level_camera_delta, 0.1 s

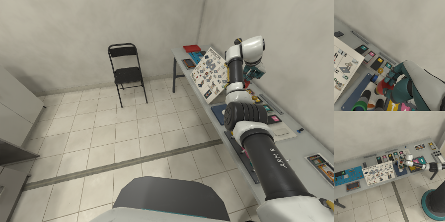R 434 404 569, -1 99 10, 95 -2 30, 12, tips 15 33 124, 23 61 125, 6 60 125, -10 40 66, -22 39 60. Base. Camera 723, 0 77 64, 100 0 0

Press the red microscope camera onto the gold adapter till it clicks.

R500505500500500500502t500499500i500501500m500501500r500500500l500500500 B500500500
